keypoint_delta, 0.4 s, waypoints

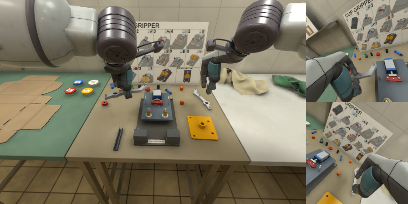R 207 277 473, 0 100 0, -7 0 100, 10, tips 21 37 153, 23 80 155, 9 55 93. L -103 287 435, 4 100 3, 48 1 -88, 1, tips 24 -43 132, 28 -72 135, 9 -56 79. Base. Camera 392, 0 60 80, 100 0 0

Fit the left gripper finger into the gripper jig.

R500501500500499505500499496t500500500i500500500m499500500 L514501487496500495515501491t501492497i501509495m500500500
